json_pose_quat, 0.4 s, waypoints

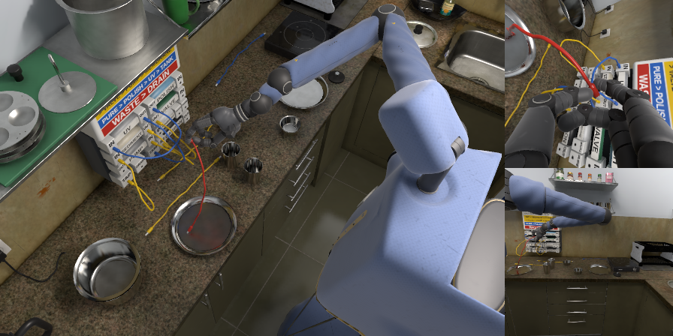R 758 -79 328, 61 65 -47, 50 14 85, 0, tips 0 -5 166, 15 17 179, -15 -25 119. Base. Camera 107 567 1502, 30 -47 -83, -84 -54 0
{"arm": {"position": [0.758, -0.079, 0.328], "rotation": [0.123, 0.420, 0.746, 0.502], "gripper": 0.000, "thumb": [0.000, -0.005, 0.166], "index": [0.015, 0.017, 0.179], "middle": [-0.015, -0.025, 0.119]}, "base": [0.000, 0.000, 0.000]}

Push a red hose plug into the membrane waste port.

{"arm": {"position": [0.767, -0.153, 0.275], "rotation": [0.065, 0.350, 0.781, 0.513], "thumb": [0.000, 0.008, 0.156], "index": [0.015, -0.002, 0.171], "middle": [-0.015, -0.026, 0.118]}}
